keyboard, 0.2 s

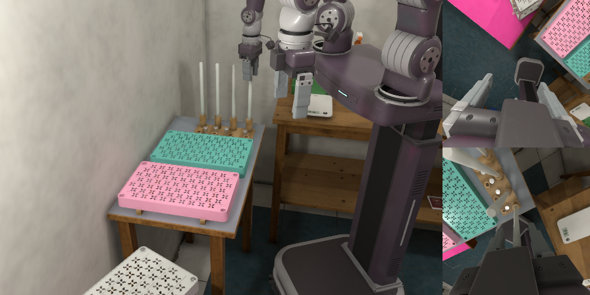R 107 570 1462, 1 100 0, 51 0 86, 50. L 145 370 792, 0 100 0, -25 0 97, 94. Base. Camera 819, 0 52 85, 100 1 0

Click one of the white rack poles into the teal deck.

R> f25 w1
